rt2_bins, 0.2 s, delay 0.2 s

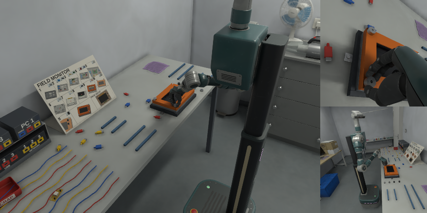R 358 -60 870, 0 0 -100, 94 -34 0, 13, tips 15 32 124, 24 60 126, 6 61 125, -10 40 64, -21 39 57. Base. Camera -233 1048 1715, 44 -70 -57, -85 -52 -2

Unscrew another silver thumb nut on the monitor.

0 128 128 128 127 128 211 253 128 127 129 128 128 128 128 128 128 128 128 127 128 128 127 128 128 128
